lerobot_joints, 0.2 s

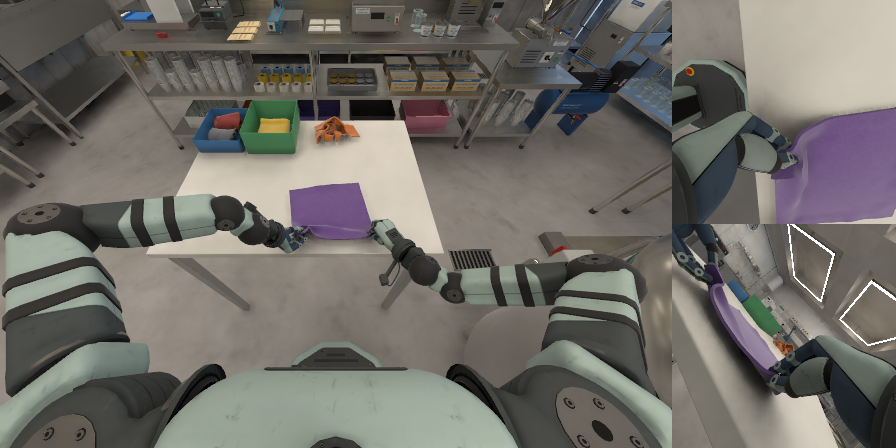R joints 73 54 53 122 -46 33 -121, 485 -108 833, 54 29 -79, 69 38 62, 0, tips 15 30 106, 21 41 105, 3 42 106, -10 38 102. L joints 95 46 69 119 46 18 120, 485 109 834, 71 -57 -41, 37 -20 91, 0, tips 9 -32 105, 16 -41 105, 1 -42 107, -10 -39 102. Torso joints 688. Base. Head 0 56. Camera 125 0 1409, 56 0 -83, 0 -100 0
{"right_j1.pos": 73.4, "right_j2.pos": 54.0, "right_j3.pos": 52.6, "right_j4.pos": 122.2, "right_j5.pos": -45.8, "right_j6.pos": 33.0, "right_j7.pos": -120.7, "right_grip.pos": 0, "right_thumb_x.pos": 14.8, "right_thumb_y.pos": 29.6, "right_thumb_z.pos": 105.6, "right_index_x.pos": 20.6, "right_index_y.pos": 40.5, "right_index_z.pos": 105.1, "right_middle_x.pos": 3.2, "right_middle_y.pos": 41.8, "right_middle_z.pos": 106.1, "right_ring_x.pos": -10.2, "right_ring_y.pos": 37.7, "right_ring_z.pos": 102.4, "left_j1.pos": 94.8, "left_j2.pos": 46.3, "left_j3.pos": 69.0, "left_j4.pos": 119.3, "left_j5.pos": 46.2, "left_j6.pos": 17.6, "left_j7.pos": 119.9, "left_grip.pos": 0, "left_thumb_x.pos": 9.0, "left_thumb_y.pos": -32.4, "left_thumb_z.pos": 104.7, "left_index_x.pos": 15.6, "left_index_y.pos": -41.2, "left_index_z.pos": 104.8, "left_middle_x.pos": 0.9, "left_middle_y.pos": -42.5, "left_middle_z.pos": 107.0, "left_ring_x.pos": -10.3, "left_ring_y.pos": -38.6, "left_ring_z.pos": 102.4, "t1.pos": 687.6, "forward.pos": 0.0, "left.pos": 0.0, "turn_left.pos": 0.0, "pan.pos": 0.0, "tilt.pos": 55.9}

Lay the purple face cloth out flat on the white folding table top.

{"right_j1.pos": 73.2, "right_j2.pos": 53.7, "right_j3.pos": 52.6, "right_j4.pos": 122.1, "right_j5.pos": -46.0, "right_j6.pos": 33.1, "right_j7.pos": -120.9, "right_grip.pos": 0, "right_thumb_x.pos": 14.8, "right_thumb_y.pos": 52.2, "right_thumb_z.pos": 96.6, "right_index_x.pos": 15.9, "right_index_y.pos": 28.7, "right_index_z.pos": 99.7, "right_middle_x.pos": 3.8, "right_middle_y.pos": 35.6, "right_middle_z.pos": 102.2, "right_ring_x.pos": -10.2, "right_ring_y.pos": 37.7, "right_ring_z.pos": 102.4, "left_j1.pos": 94.9, "left_j2.pos": 46.3, "left_j3.pos": 68.7, "left_j4.pos": 120.0, "left_j5.pos": 46.6, "left_j6.pos": 18.5, "left_j7.pos": 119.9, "left_grip.pos": 0, "left_thumb_x.pos": 14.6, "left_thumb_y.pos": -51.7, "left_thumb_z.pos": 97.1, "left_index_x.pos": 16.6, "left_index_y.pos": -30.2, "left_index_z.pos": 99.7, "left_middle_x.pos": 4.4, "left_middle_y.pos": -32.8, "left_middle_z.pos": 101.8, "left_ring_x.pos": -10.3, "left_ring_y.pos": -38.9, "left_ring_z.pos": 102.3, "t1.pos": 687.6, "forward.pos": -0.1, "left.pos": 0.0, "turn_left.pos": 0.0, "pan.pos": 0.0, "tilt.pos": 55.9}
